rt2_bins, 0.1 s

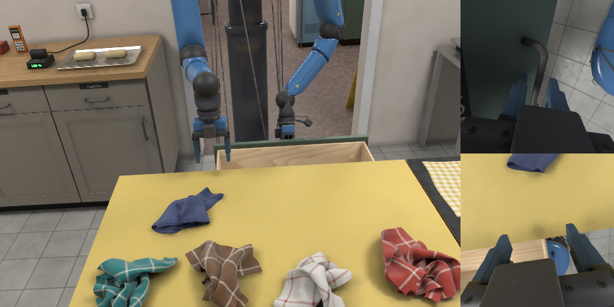R 536 -127 867, 17 0 -98, 0 -100 0, 80. L 258 131 662, 53 -1 -85, -85 -1 -53, 30. Base. Camera 1581 -22 1547, -84 -4 -54, 0 100 -7

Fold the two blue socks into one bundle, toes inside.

0 128 128 128 128 128 128 38 128 128 128 128 128 128 163 128 128 128
